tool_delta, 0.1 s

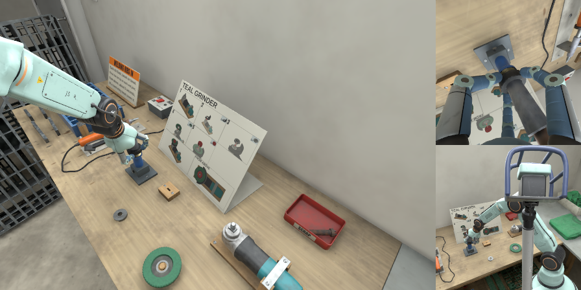R -280 539 585, 3 91 42, 6 -42 90, 40, tips 0 -20 142, 29 14 146, -29 15 146. Base. Camera 664, 1 66 75, 100 -1 0

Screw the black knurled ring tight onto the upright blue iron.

R503499498500488526485t500520489i459481474m540480474 B500500500
